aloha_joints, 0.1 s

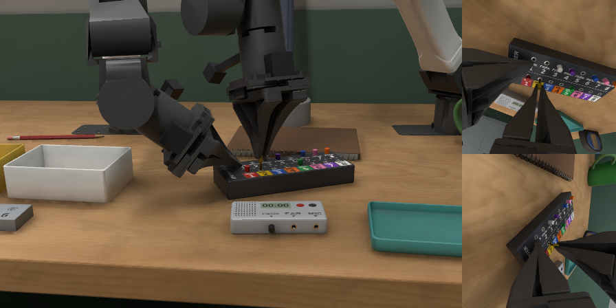R joints 17 28 105 41 38 8, 347 -71 35, -16 77 -62, -12 61 79, 0. L joints 49 41 63 72 105 76, 359 -37 54, 24 13 -96, -46 89 0, 5. Camera 1034 -13 263, -95 -9 -30, -8 100 -2
[0.853, 0.712, 1.104, 1.261, 1.837, 1.327, 0.07, 0.290, 0.496, 1.830, 0.710, 0.669, 0.141, 0.00]

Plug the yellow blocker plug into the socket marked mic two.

[0.853, 0.712, 1.121, 1.245, 1.837, 1.329, 0.00, 0.290, 0.496, 1.830, 0.711, 0.669, 0.141, 0.00]
